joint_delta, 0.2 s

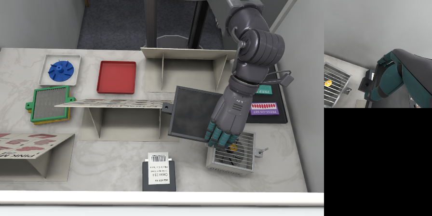R joints -4 105 250 -16 -72 25, 861 24 346, -2 -2 -100, 94 -35 -1, 84, tips 15 -3 123, 21 94 122, 4 96 123, -13 99 120, -28 91 103. Torso joints 704. Base. Camera 1035 -166 902, -40 4 -92, 3 100 3

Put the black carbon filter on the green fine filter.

R541510481529498450485t503566477i499464499m501473497r501489502l500500500 B500500500
